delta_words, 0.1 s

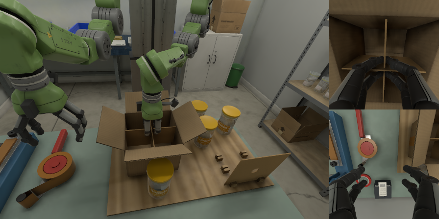R -254 325 280, 0 100 0, 98 0 18, 86, tips 18 -51 146, 18 51 147, -18 51 147, -18 -51 147. L -20 434 414, 0 100 1, 19 1 -98, 0, tips 18 7 146, 18 -6 146, -18 -6 146, -18 7 146. Base. Camera 1365, 4 62 78, 100 -7 0

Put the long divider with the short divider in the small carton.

R right 0 open 1t500500500i500500500m500500500r500500500 L right 1 down 33 away 1 tipaway 0t500484492i500525486m500524486r500475486 B500500500
